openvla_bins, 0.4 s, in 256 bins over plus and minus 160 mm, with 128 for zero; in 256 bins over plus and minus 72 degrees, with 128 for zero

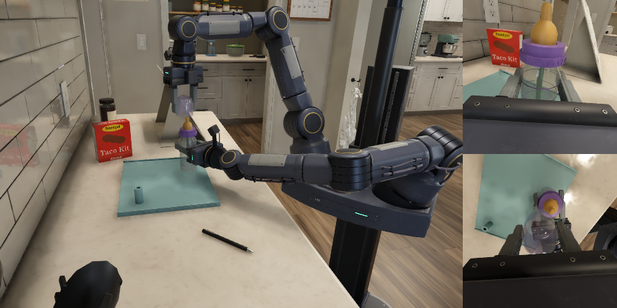R -143 -141 1003, -4 93 38, 73 -23 64, 55. L -148 -33 1086, -70 -29 65, 71 -24 66, 54. Base. Camera 480, 3 -93 -38

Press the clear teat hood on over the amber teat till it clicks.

131 153 159 128 128 128 112 128 128 128 128 128 128 102 128 128 128
